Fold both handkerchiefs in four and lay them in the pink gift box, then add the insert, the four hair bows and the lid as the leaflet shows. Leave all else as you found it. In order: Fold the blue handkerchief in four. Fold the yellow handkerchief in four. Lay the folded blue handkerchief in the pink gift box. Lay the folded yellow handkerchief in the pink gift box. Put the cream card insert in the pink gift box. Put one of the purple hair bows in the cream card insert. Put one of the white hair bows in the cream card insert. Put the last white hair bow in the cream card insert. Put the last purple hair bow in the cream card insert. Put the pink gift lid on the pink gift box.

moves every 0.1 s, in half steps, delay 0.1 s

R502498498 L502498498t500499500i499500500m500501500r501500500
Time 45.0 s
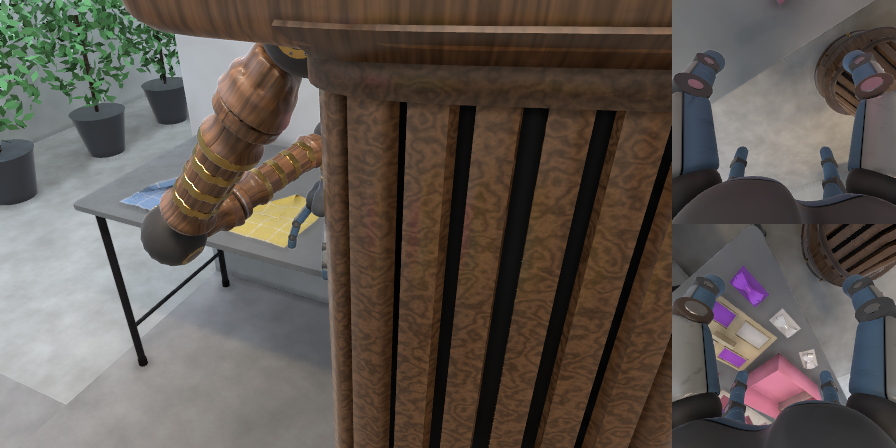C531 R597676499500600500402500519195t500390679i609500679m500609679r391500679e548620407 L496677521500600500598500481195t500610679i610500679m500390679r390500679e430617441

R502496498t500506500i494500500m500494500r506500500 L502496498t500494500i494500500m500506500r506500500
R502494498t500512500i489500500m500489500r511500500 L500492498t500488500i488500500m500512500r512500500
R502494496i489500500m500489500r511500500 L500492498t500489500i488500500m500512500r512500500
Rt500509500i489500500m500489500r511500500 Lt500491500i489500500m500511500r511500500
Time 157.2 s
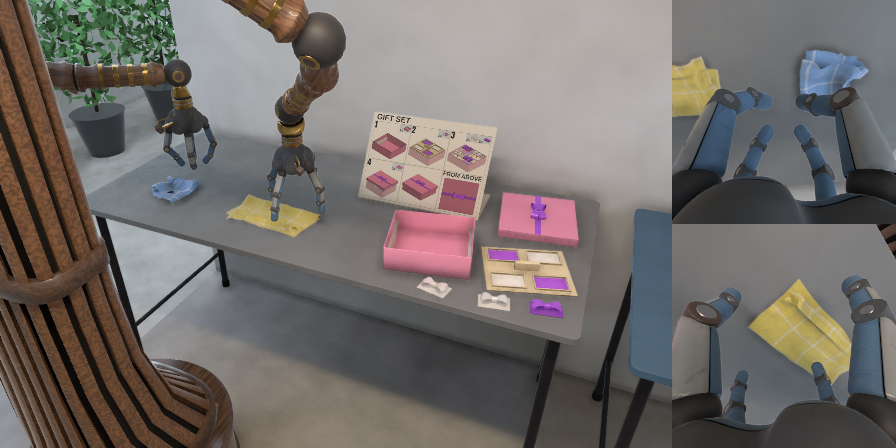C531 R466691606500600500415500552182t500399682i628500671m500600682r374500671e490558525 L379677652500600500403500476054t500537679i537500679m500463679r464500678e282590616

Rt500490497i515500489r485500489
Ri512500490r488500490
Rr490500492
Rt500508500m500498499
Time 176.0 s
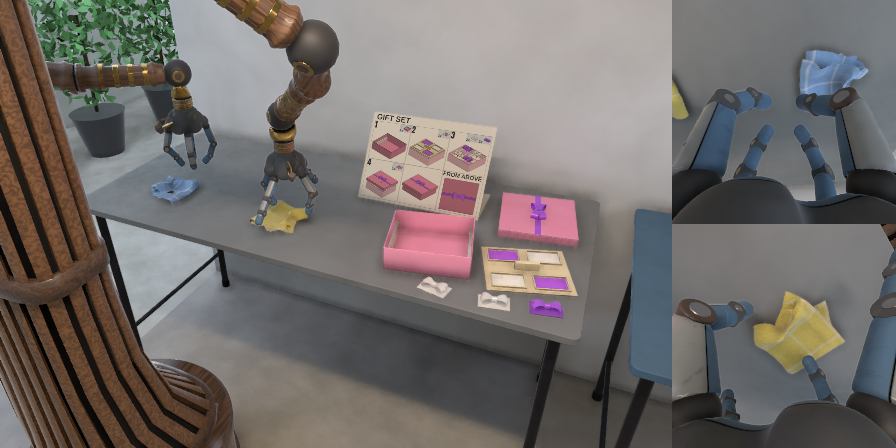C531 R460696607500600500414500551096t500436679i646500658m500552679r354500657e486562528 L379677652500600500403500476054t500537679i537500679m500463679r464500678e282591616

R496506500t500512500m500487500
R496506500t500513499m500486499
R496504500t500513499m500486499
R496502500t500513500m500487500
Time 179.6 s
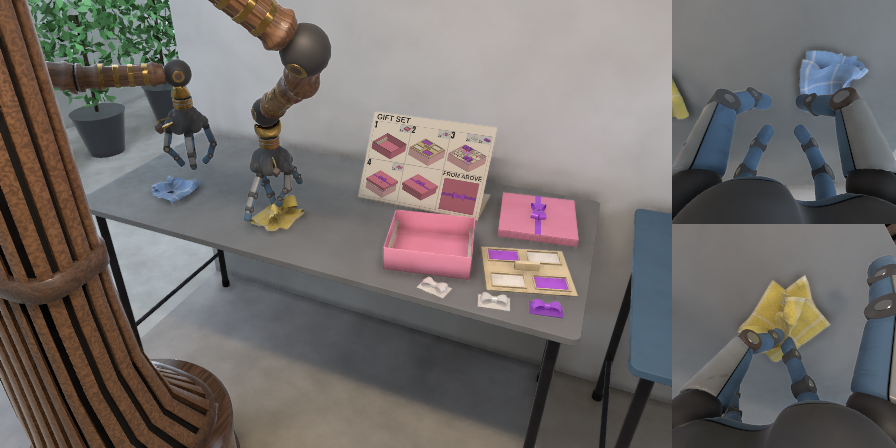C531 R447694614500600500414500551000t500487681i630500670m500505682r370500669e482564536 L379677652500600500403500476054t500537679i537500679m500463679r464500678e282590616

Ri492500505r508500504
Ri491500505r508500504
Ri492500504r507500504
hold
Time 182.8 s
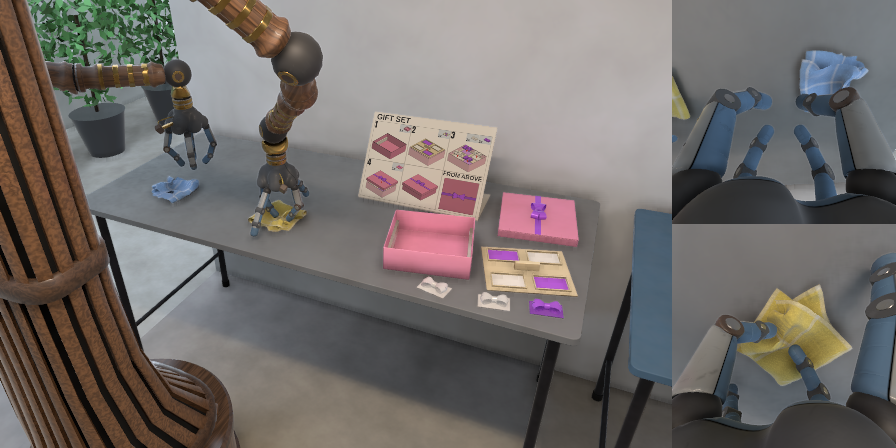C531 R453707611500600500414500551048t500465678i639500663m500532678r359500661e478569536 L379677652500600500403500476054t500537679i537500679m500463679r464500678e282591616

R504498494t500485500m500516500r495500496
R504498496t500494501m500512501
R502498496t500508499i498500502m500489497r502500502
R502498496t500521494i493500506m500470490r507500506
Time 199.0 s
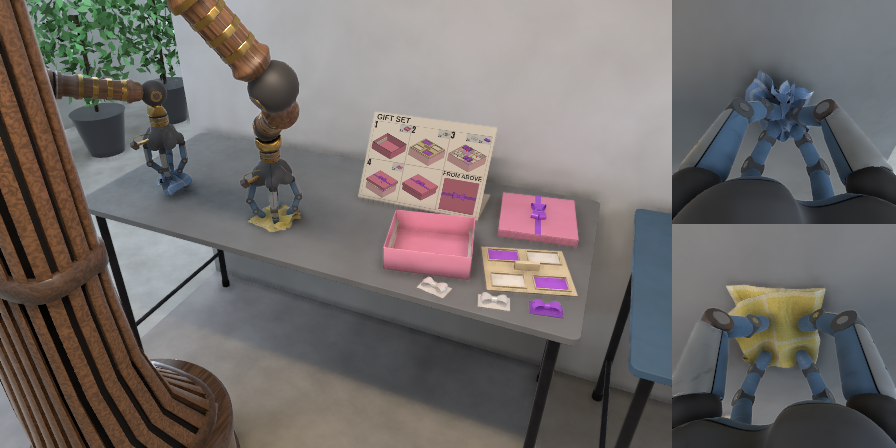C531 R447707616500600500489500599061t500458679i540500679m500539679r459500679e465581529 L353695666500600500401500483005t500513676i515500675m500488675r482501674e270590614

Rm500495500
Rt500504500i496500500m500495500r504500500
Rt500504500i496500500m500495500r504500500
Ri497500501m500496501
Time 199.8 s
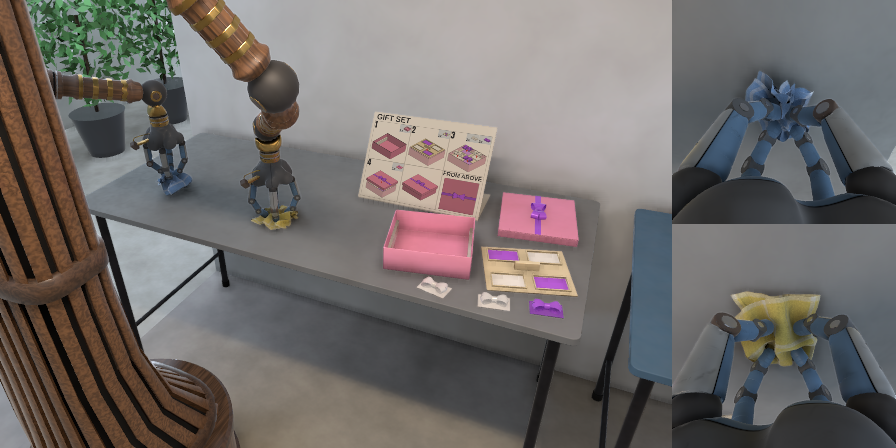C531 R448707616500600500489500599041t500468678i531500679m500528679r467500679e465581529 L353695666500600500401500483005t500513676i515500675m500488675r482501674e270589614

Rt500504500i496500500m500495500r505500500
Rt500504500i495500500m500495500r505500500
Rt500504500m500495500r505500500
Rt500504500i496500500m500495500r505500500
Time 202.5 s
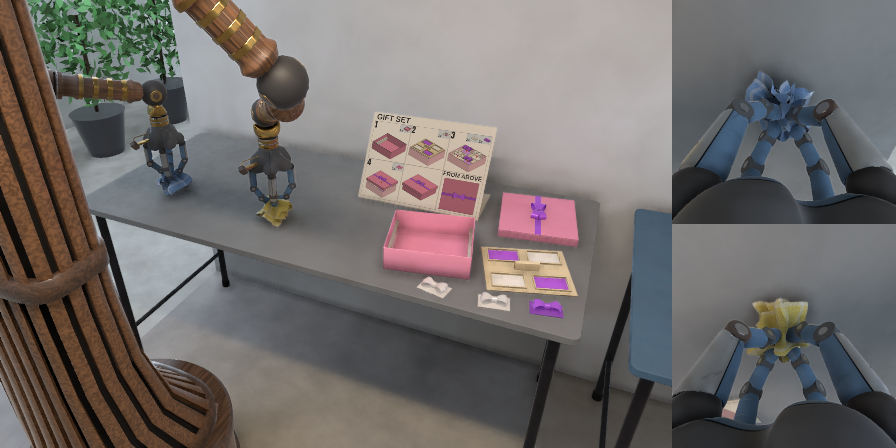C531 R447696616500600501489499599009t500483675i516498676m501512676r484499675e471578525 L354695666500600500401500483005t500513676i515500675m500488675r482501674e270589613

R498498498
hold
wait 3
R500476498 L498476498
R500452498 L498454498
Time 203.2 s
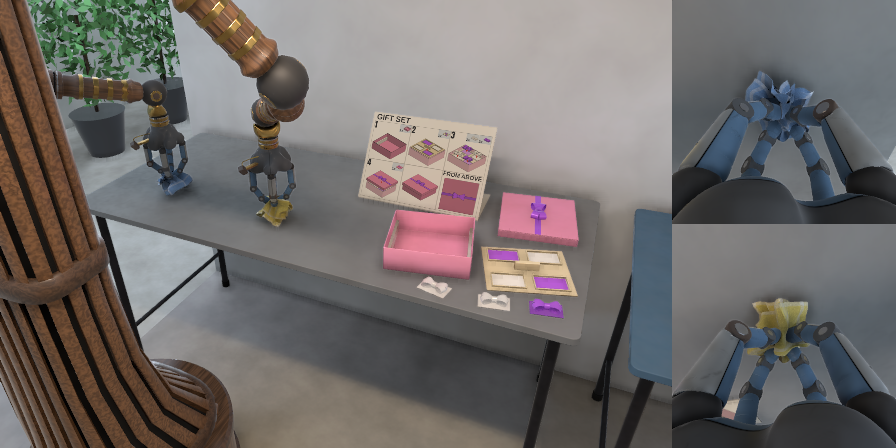C531 R447694616500600501489499599009t500483675i516498676m501512676r484499675e471578524 L354694666500600500401500483005t500513676i515500675m500488675r482501674e269589613

R498446498 L500448498
R496454498 L500454498e489490515
R498472498 L498472500
R500490500 L498490500
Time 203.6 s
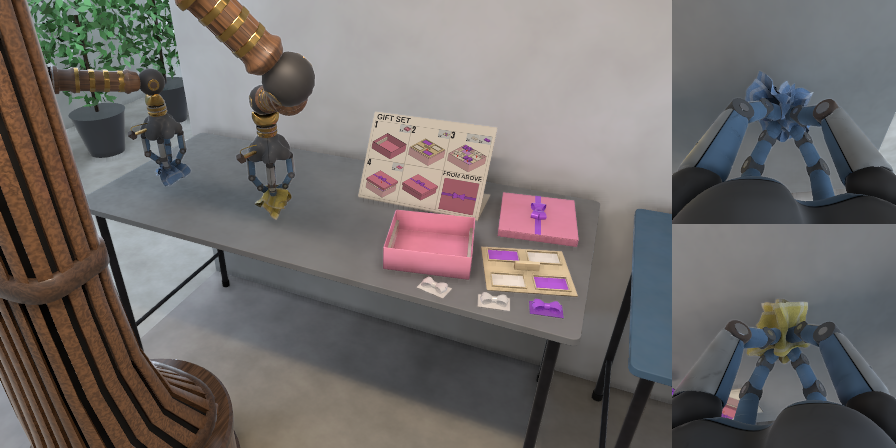C531 R447685615500600501489499599009t500483675i516498676m501512676r484499675e475575522 L354684666500600501401500483005t500513676i515500675m500488675r482501674e265588615

hold
hold
hold
hold
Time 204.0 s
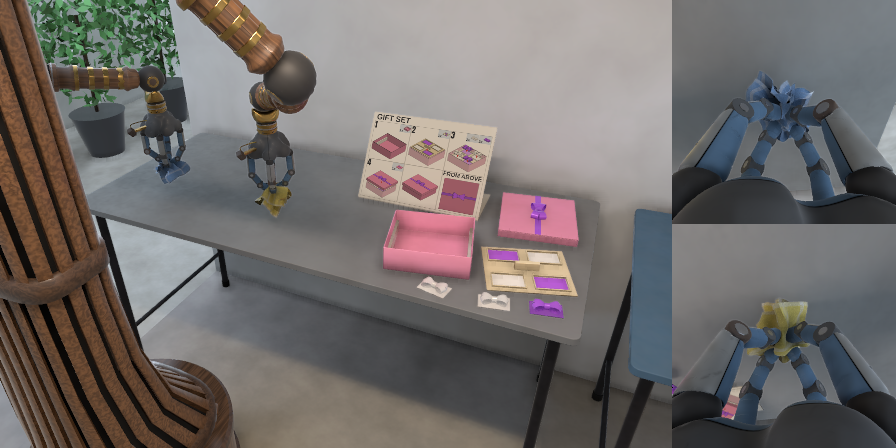C531 R447684616500600501489499599009t500483675i516498676m501512676r484499675e475575522 L354684666500600500401500483005t500513676i515500675m500488675r482501674e266588615

hold
L500498498
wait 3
R502486492500498500500 L511486487500508500500
R509476482500494500500 L526474471500518500500
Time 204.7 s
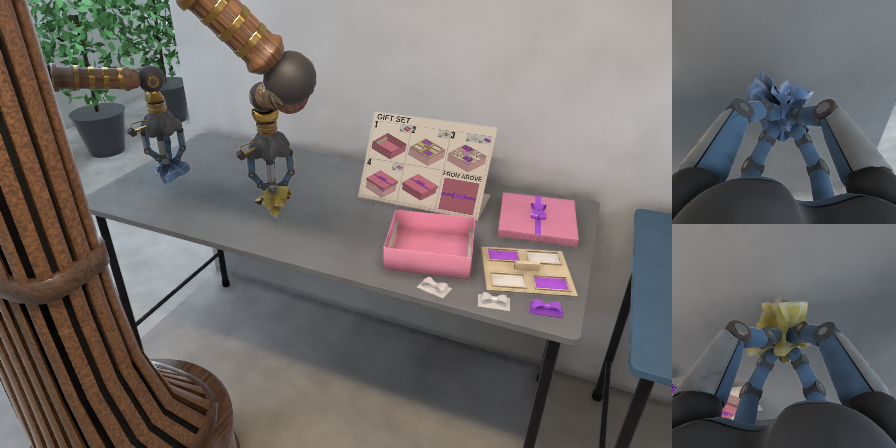C531 R448683615500600501489500599009t500483675i516498676m501512676r484499675e475575521 L355683665500600500401500486005t500513676i515500675m500488675r482501674e266588615

R522476467500490500500e527476477 L548474454500528500500
R533482452500490500500e532472466 L567480439500532500500
R541482446500488500500 L576482432500534500500
R541482444500488500500 L576484430500534500500
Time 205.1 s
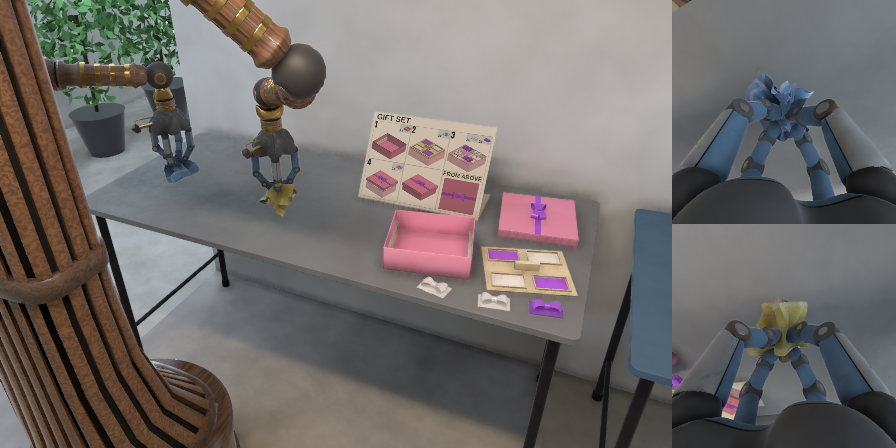C531 R454679606500600501481499598009t500483675i516498676m500512676r484499675e482569513 L368679653500600500400500509005t500513676i515500675m500488675r482501674e272587619

R539480442498488500500 L576482432500534500500
R539480442498488500500 L574482432500534500500
R539482444498488500500 L574482432500536498500
R537482444500488500500 L574482432500534498500
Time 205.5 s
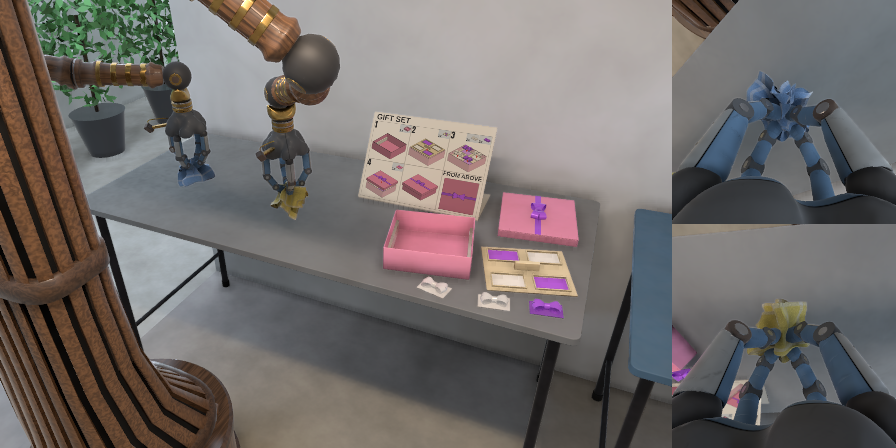C531 R464675594501600501472500596009t500483675i516498676m500512676r484499675e488562501 L386675638500600500406500535005t500513676i515500675m500488675r482501674e284587622

R537480444500488500500 L572482434500534500500
R539480444498488500500 L572482434500534500500
R539482444498486500500 L574482434500534498500
R539480444500486500500 L574482432500534498500e577484516
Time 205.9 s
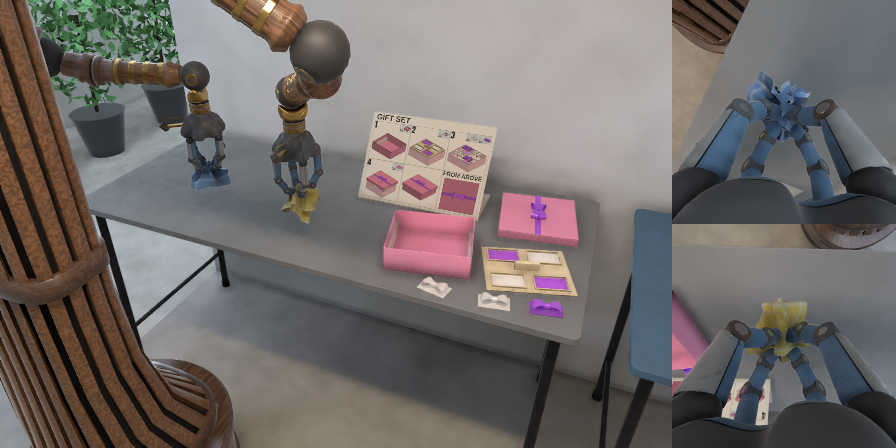C531 R473671581501600501462500593009t500483675i516498676m500511676r484499675e493553490 L402671623499600501419499558005t500513676i515500675m500488675r482501674e300585625

R537480444500488502500 L574482432500534498500e581480514
R537480444498488500500 L574482434498534498500
R535482448498488500500 L572482432498534498500
R533484452500490500500 L567482435500534498500
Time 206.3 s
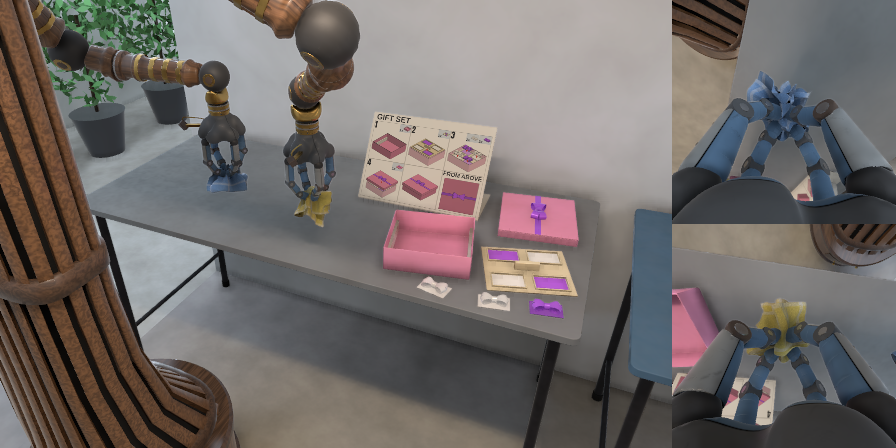C531 R483667568500600500453500588009t500483675i516498676m500511676r484499675e496544480 L422667606499600501439499580005t500513676i515500675m500488675r482501674e319581627

R526486461500492500500 L555486449500526498500
R515490473 L540488462500518498500
R505494488500498500500 L517492481498510498500
L500496496
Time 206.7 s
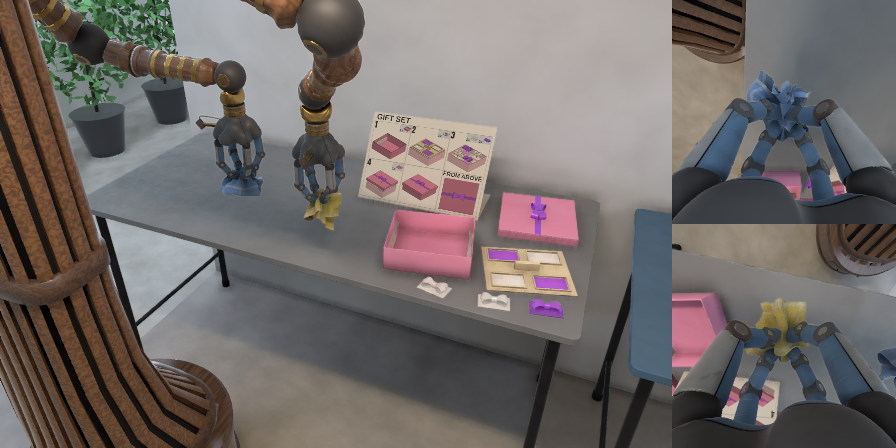C531 R486665563500600501450499587008t500483675i516498676m500511676r484499675e496539475 L429665599499600501449499586005t500513676i515500675m500488675r482501674e330577625

R496496500
L496500500500500498500
hold
hold
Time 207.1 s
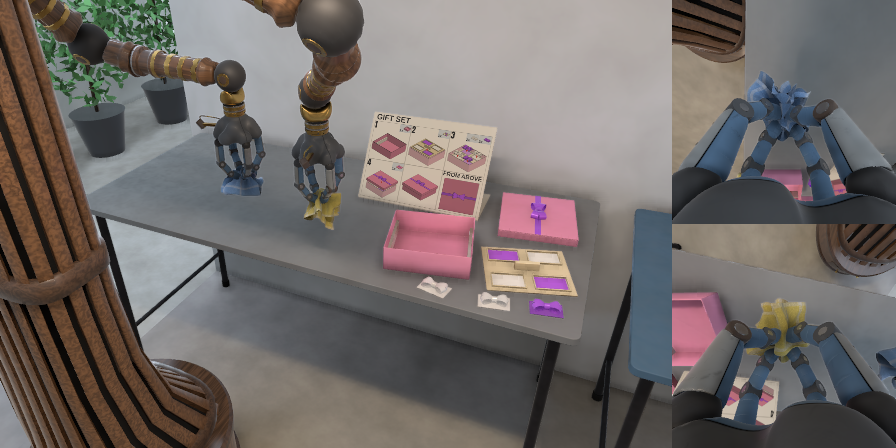C531 R486665563500600501450500587008t500483675i516498676m500511676r484499675e497539475 L429665600500600500449500586005t500513676i515500675m500488675r482501674e329578625

L498498498
hold
B500498500
B501494500
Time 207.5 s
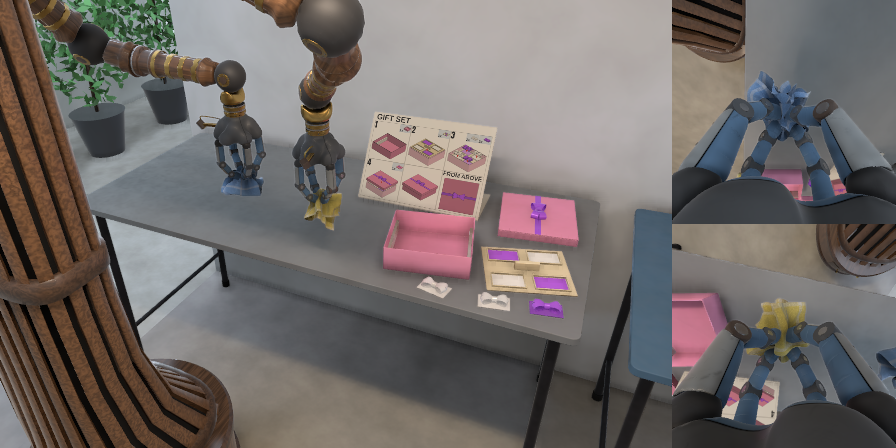C531 R486665563500600501450500587008t500483675i516498676m500511676r484499675e497539475 L429665599500600500449500586005t500513676i515500675m500488675r482501674e329578625

B502489500
B502484501
B503479501
B503475500
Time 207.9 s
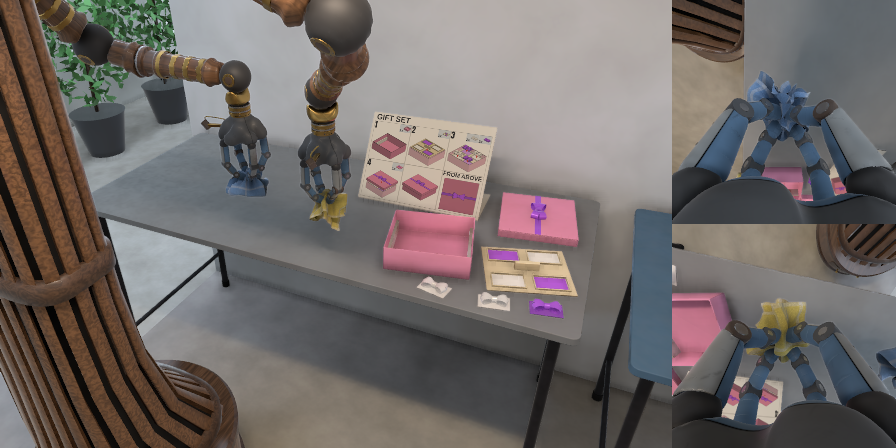C531 R494665561500600501450500587008t500483675i516498676m500511676r484499675e503539473 L437665597500600500449500586005t500513676i515500675m500488675r482501674e336578623

B504471500
B505467501
B505463501
B505460501
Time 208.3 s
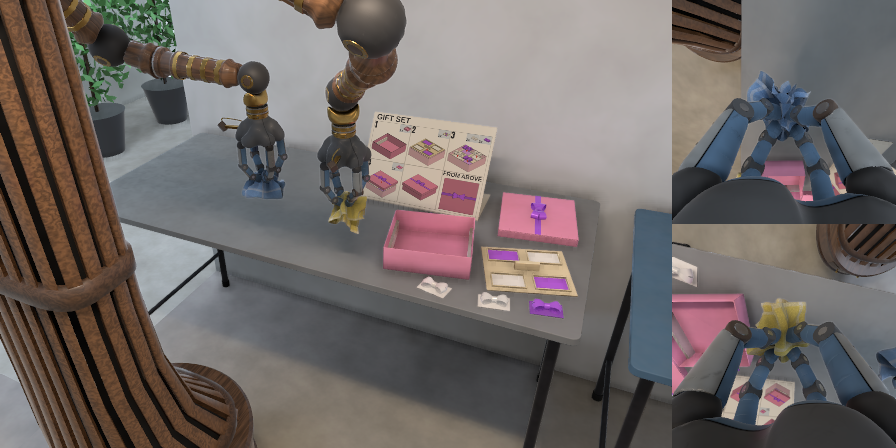C531 R506665557500600501450500586008t500483675i516498676m500511676r484499675e517539469 L449665593500600500449500586005t500513676i515500675m500488675r482501674e349578619

B506457501
B507454501
B507451500
B507449501
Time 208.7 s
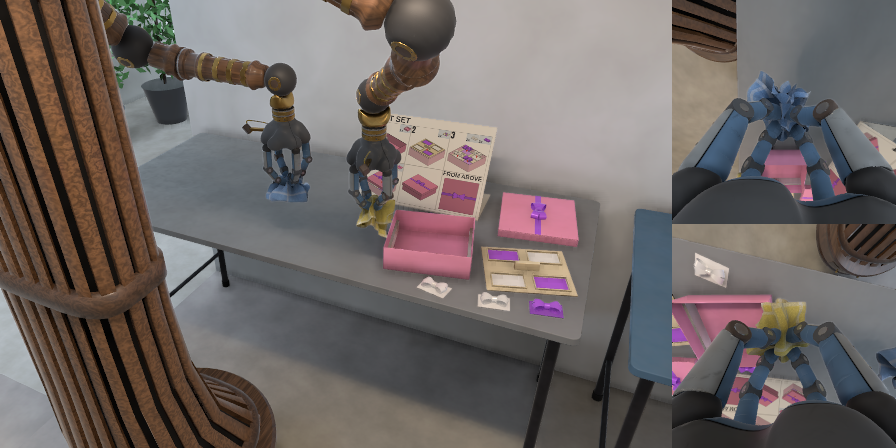C531 R526665551500600501450500586008t500483675i516498676m500511676r484499675e537539463 L469665587500600500449500586005t500513676i515500675m500488675r482501674e369578612

B507448501
B507447501
B507446501
B508445501
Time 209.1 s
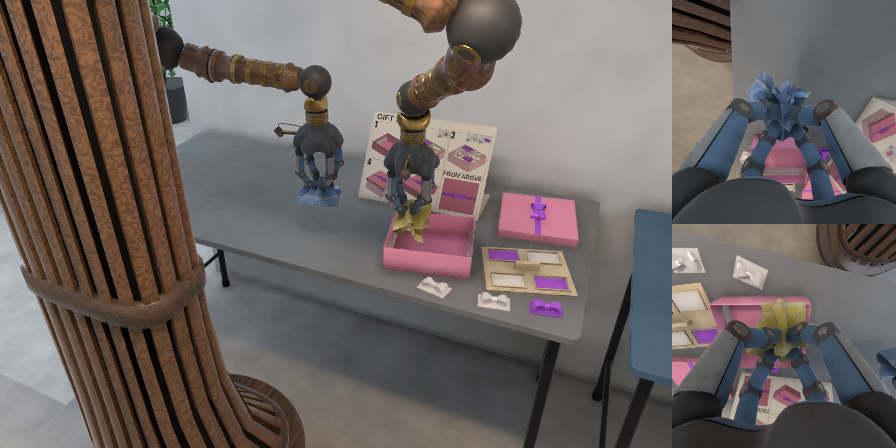C531 R551665543500600501449499586008t500483675i516498676m500511676r484499675e559539456 L494665579500600500448500586005t500513676i515500675m500488675r482501674e391578605

B508446501
B508447501
B507448501
B507449501
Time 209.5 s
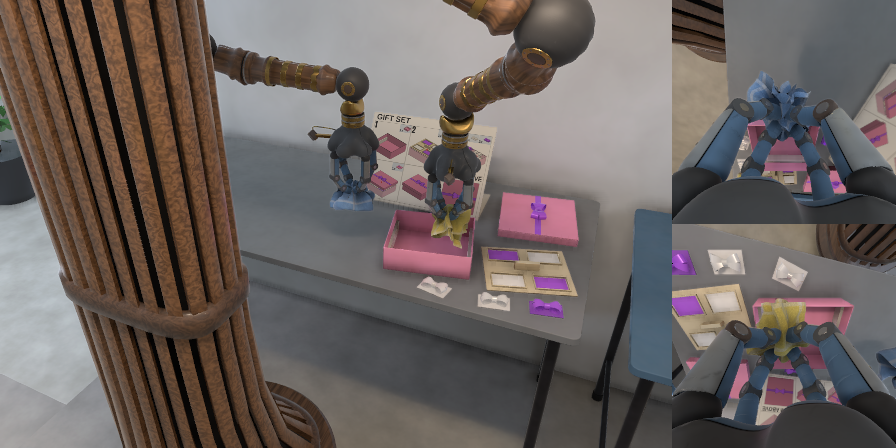C531 R571665537500600501449499586008t500483675i516498676m500511676r484499675e583539449 L514665573500600500448500586005t500513676i515500675m500488675r482501674e413578597

B507451501
B506454501
B506457501
B506459501
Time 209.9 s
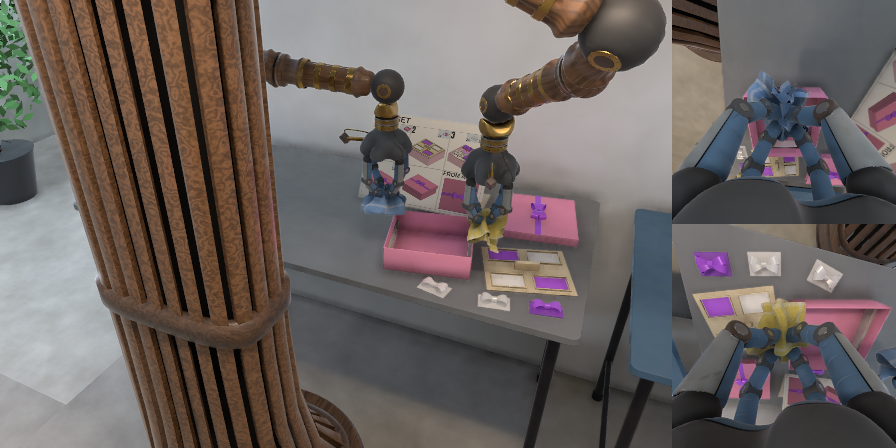C531 R593665530500600501449499586008t500483675i516498676m500511676r484499675e603539443 L536665566500600500448500585005t500513676i515500675m500488675r482501674e433578591

B505463500
B504467500
B504471501
B504475501
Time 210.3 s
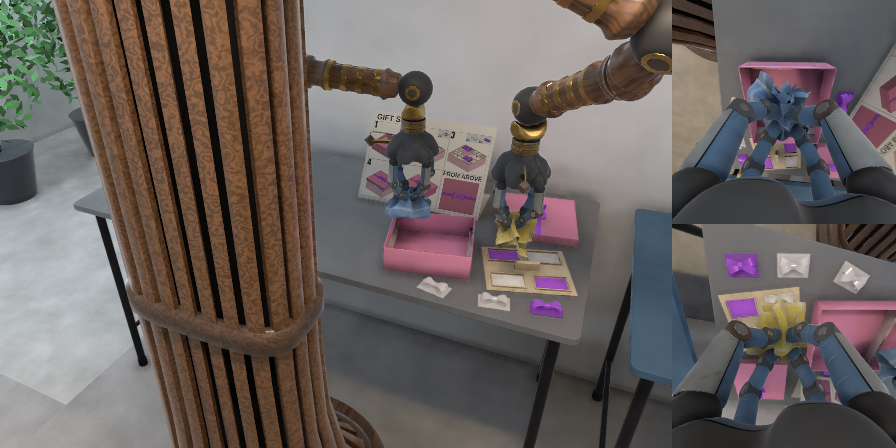C531 R606665527500600501449499586008t500483675i516498676m500511676r484499675e617539439 L548665562500600500448500585005t500513676i515500675m500488675r482501674e447578586

B503479500
B502484500
B501489500
B501494500
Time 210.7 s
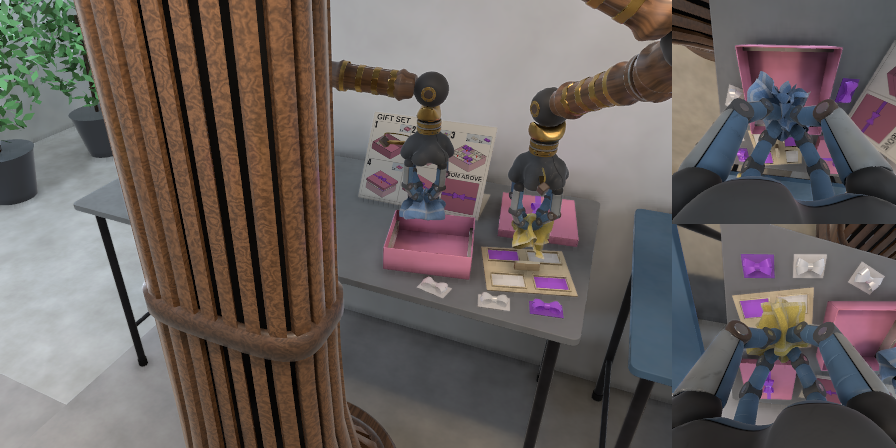C531 R613665524500600501449499586008t500483675i516498676m500511676r484499675e624539437 L555665560500600500448500585005t500513676i515500675m500488675r482501674e454578584

hold
hold
hold
hold
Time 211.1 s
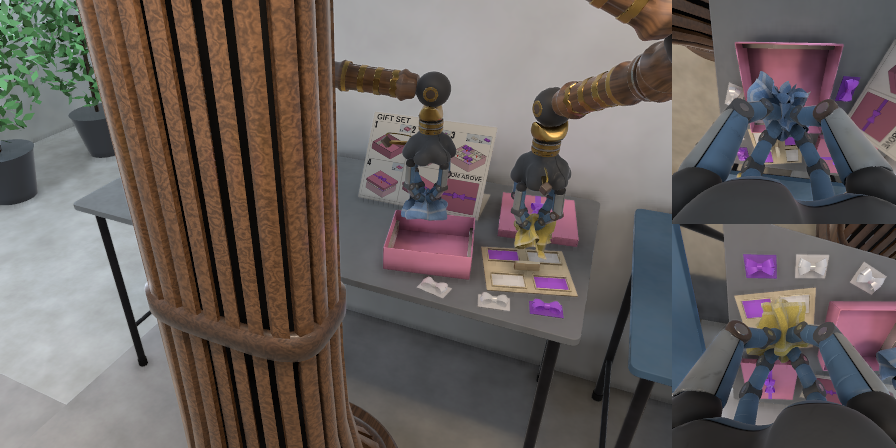C531 R613665525500600501449500586008t500483675i516498676m500511676r484499675e625539436 L555665560500600500448500585005t500513676i515500675m500488675r482501674e455578584

hold
L508520500
L516542503500502500500
L520560503
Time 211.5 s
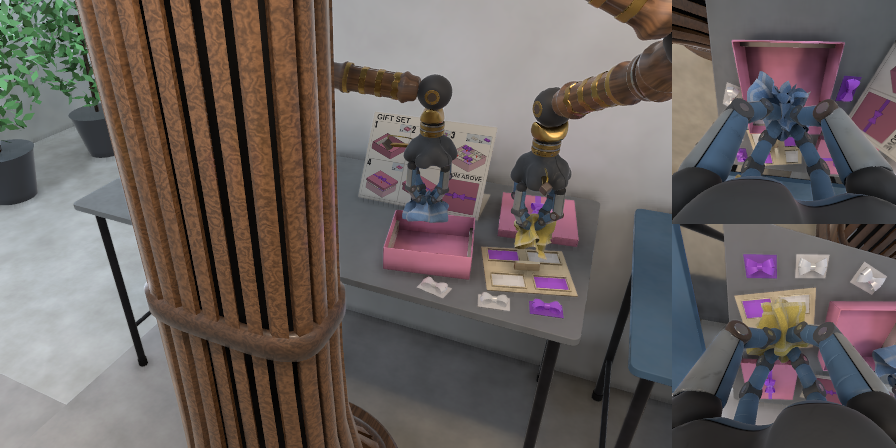C531 R613665524500600501449499586008t500483675i516498676m500511676r484499675e625539436 L557670560500600500448500586005t500513676i515500675m500488675r482501674e458578582

L520572503500502500500
L510578501500502498500
L502576500
L498570500
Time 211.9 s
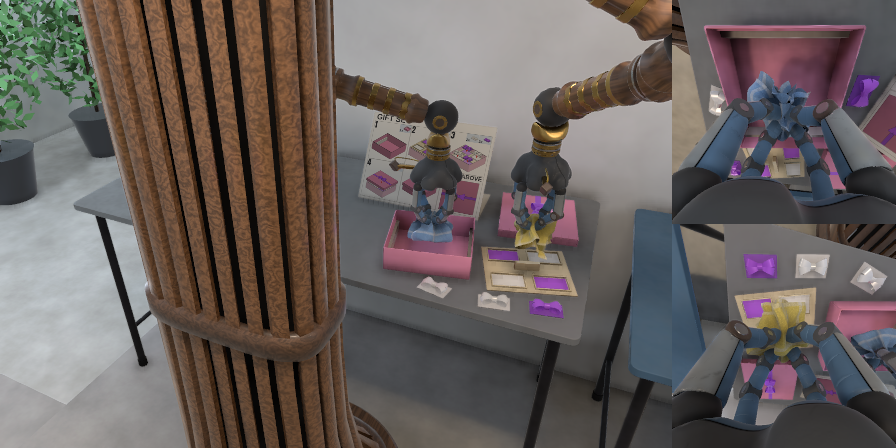C531 R613665524500600501449500586008t500483675i516498676m500511676r484499675e625539436 L561687561499600500449500586005t500513676i515500675m500488675r482501674e465579576

L496564500
L496556500
L496546500e527496479
L496540500e527496481
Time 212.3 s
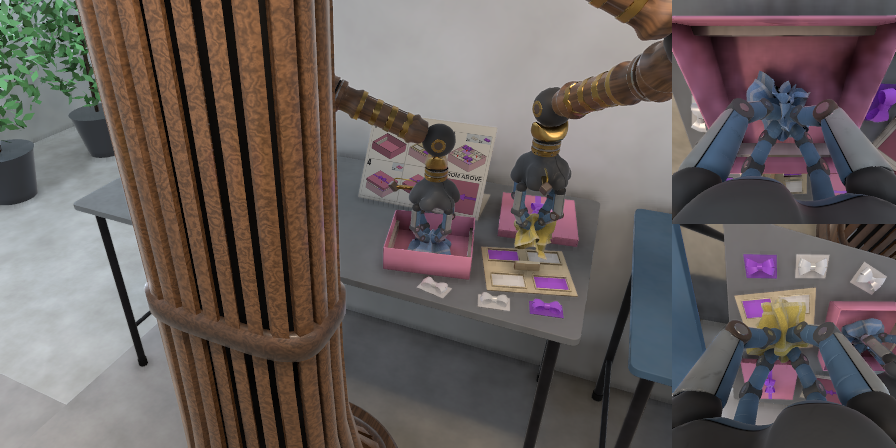C531 R613665524500600501449500586008t500483675i516498676m500511676r484499675e625539436 L561700561500600500449500586005t500513676i515500675m500488675r482501674e469580570

L498534500t500481488i474500482m500527481r524499484
L496520498t500495494i488500490m500511490r511499492
L496504498t500520501i517500501m500480502r484499502
Lt500534503i535500504m500458505r464499505
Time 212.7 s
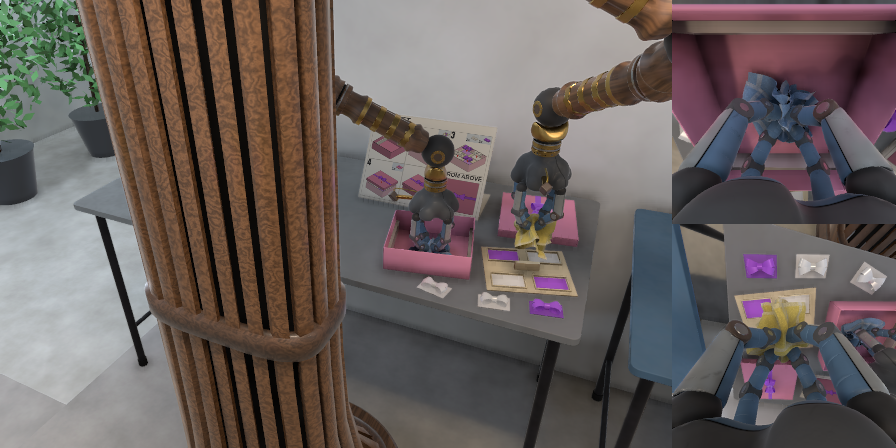C531 R613665524500600501449499586008t500483675i516498676m500511676r484499675e625539436 L561705561500600500449500586009t500516675i517501673m500487673r482501673e472580567

Lt500542504i541499505m500457506r460499506
Lt500528503m500468504
Lt500513500i515500501m500486500
Lt500503500i508500501m500495500r491499501
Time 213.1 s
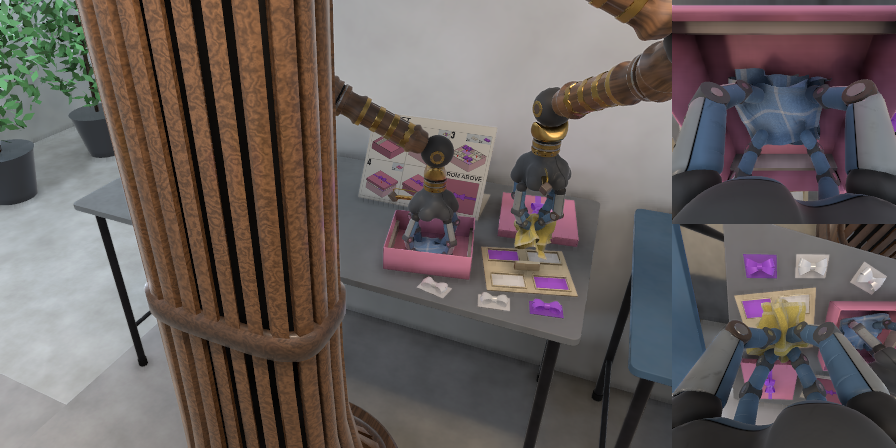C531 R613665524500600501449499586008t500483675i516498676m500511676r484499675e625539436 L561705561500600500449500586092t500556679i554500678m500445679r445500678e471580567

Li505500501m500499500
Li505500501
hold
hold
hold
Li504500501
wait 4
Lr496500501
Li503500501
hold
hold
hold
Lt500499500i503500501r496500502
hold
hold
Lr496499501
hold
hold
hold
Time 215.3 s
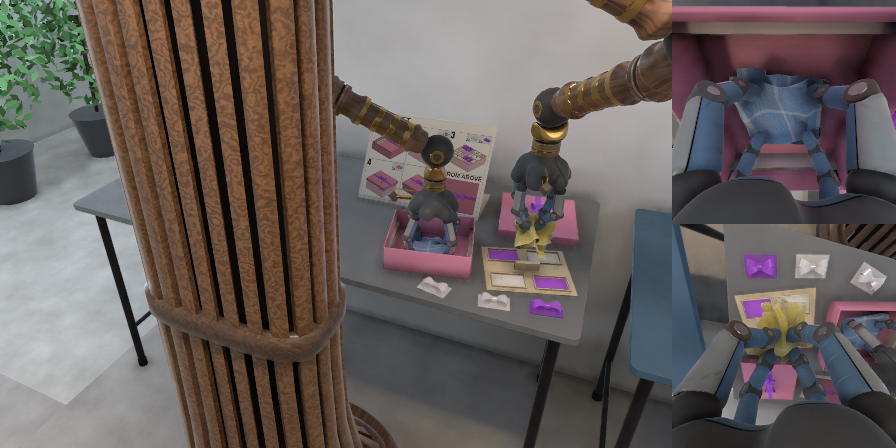C531 R613665524500600501449500586008t500483675i516498676m500511676r484499675e625539437 L561705561500600500449500586091t500555679i556500679m500444679r444500679e471580568

L496480498
L496458498r496500500
L498440500i499500500r500500499
R492496502 L496428500t500497500i496500499m500503500r505500499
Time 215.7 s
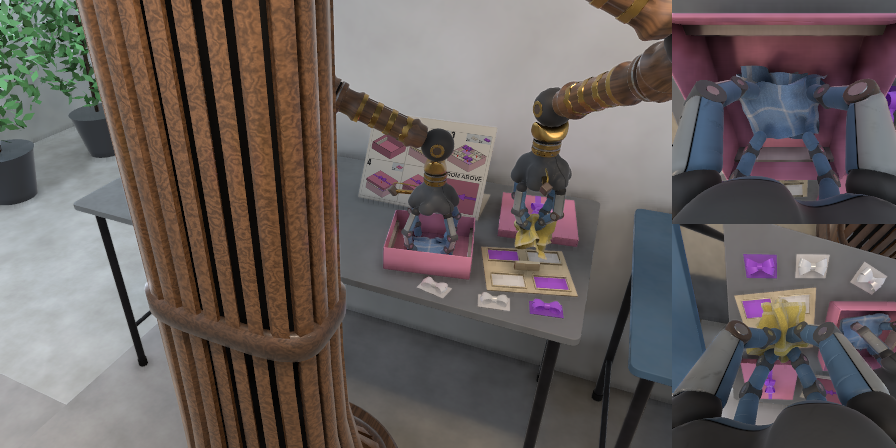C531 R613665524500600501449499586008t500483675i516498676m500511676r484499675e625539436 L561697561500600500449500586091t500555679i558500680m500444679r441500680e467580572

R477498513 L490412503t500492500i490500499m500509500r511500499e476490541
R461500526 L480404507t500488500i487500499m500512500r513500500
R444502537 L453428516t500488500i488500500m500512500r512500500
R434502543 L425458526t500489500i488500500m500512500r512500500e430500542
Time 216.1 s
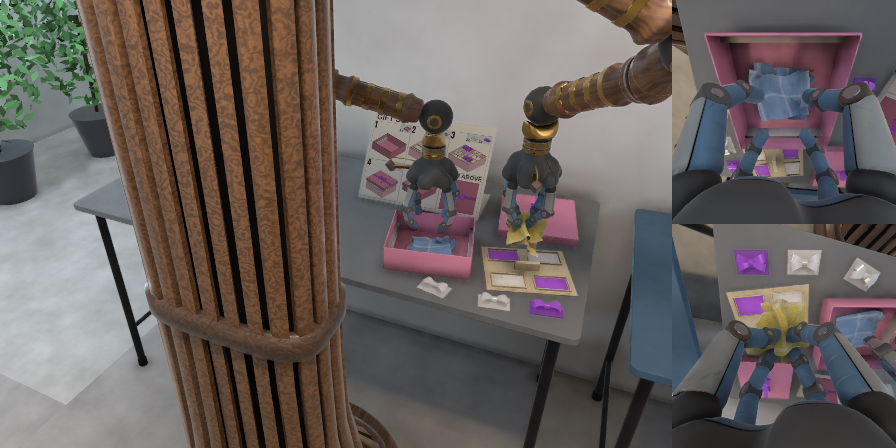C531 R606666530500600501449499586008t500483675i516498676m500511676r484499675e624543441 L556679563501600500449500586070t500544679i546500679m500455679r453500679e456580580

R428502546 L408476531t500495500i494500500m500505500r507500500e420500542
R425502548 L404482533t500496500i495500500m500506500r506500500e414502530
R425502550 L402484533t500498499i497500499m500504499r504500499e411504523
R425502550 L400482533t500490497i486500495m500515495r514500495
